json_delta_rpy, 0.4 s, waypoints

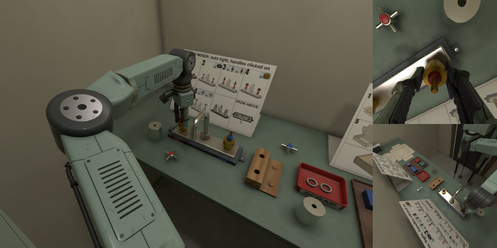R 699 346 78, 0 0 -100, 54 84 0, 40. Base. Head 31 40. Camera 229 44 524, 66 40 -64, 52 -86 0

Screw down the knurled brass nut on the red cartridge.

{"arm": {"position": {"x": 0.5, "y": -0.8, "z": 0.0}, "rotation": {"roll": 0.0, "pitch": 0.0, "yaw": -16.7}, "grip": 0.21}, "base": {"forward": 0.0, "left": 0.1, "turn_left": 0.0}}
